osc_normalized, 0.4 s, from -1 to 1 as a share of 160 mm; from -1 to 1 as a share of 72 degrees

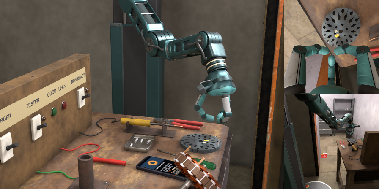R 488 433 72, 0 0 -100, -82 -57 0, 15, tips 0 -16 136, 14 8 136, -13 8 136. Camera 1636 536 494, -92 -27 -28, -28 96 0

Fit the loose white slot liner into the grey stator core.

[-0.028, -0.020, 0.071, 0.000, 0.000, 0.000, 0.80, 0.000, 0.000, 0.000, 0.000, 0.000, 0.000, 0.000, 0.000, 0.000]
